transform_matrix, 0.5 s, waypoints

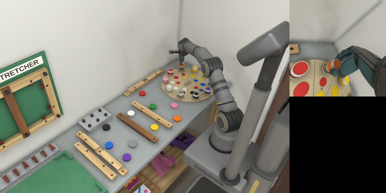R 580 -333 72, -1 1 -100, 52 -86 -1, 30, tips 13 17 104, 17 60 105, 3 60 105. Base. Camera -224 878 1019, 52 -55 -65, -74 -68 -1
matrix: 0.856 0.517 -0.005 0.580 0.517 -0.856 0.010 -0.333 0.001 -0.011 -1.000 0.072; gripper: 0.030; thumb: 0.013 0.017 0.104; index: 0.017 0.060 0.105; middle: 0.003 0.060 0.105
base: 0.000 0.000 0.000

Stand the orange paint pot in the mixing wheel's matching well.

matrix: 0.869 0.495 0.000 0.581 0.495 -0.869 0.003 -0.344 0.002 -0.003 -1.000 0.047; gripper: 0.015; thumb: 0.014 0.031 0.101; index: 0.017 0.051 0.103; middle: 0.004 0.054 0.103
